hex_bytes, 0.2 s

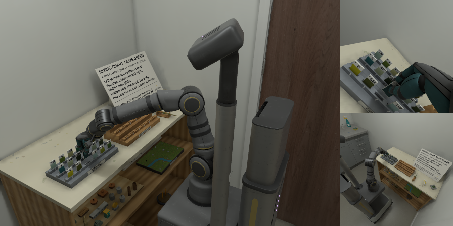R -362 645 915, -10 99 6, -85 -11 51, 0, tips 13 36 104, 17 44 105, 4 44 105. Base. Camera 1535, -1 46 89, 100 3 0

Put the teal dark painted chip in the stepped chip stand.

6EC82666C800800800FFF800800800800800800800800800800800800
